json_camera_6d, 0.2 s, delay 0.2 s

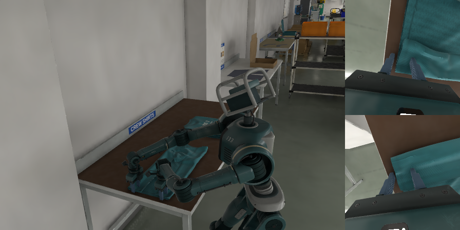R -214 423 1709, 1 88 47, 45 -42 79, 43. L -49 446 1635, 1 89 46, 44 -42 79, 42. Base. Camera 1829, -5 -93 -37
{"right": {"position": [-0.214, 0.423, 1.709], "rotation": [-0.892, -0.206, 0.403, 0.452, -0.418, 0.788], "gripper": 0.043}, "left": {"position": [-0.049, 0.446, 1.635], "rotation": [-0.897, -0.196, 0.396, 0.442, -0.420, 0.793], "gripper": 0.042}, "base": [0.000, 0.000, 0.000]}

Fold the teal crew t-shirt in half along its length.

{"right": {"position": [-0.214, 0.425, 1.710], "rotation": [-0.892, -0.206, 0.402, 0.452, -0.418, 0.788], "gripper": 0.043}, "left": {"position": [-0.049, 0.449, 1.637], "rotation": [-0.897, -0.197, 0.395, 0.441, -0.420, 0.793], "gripper": 0.042}, "base": [0.000, 0.000, 0.001]}
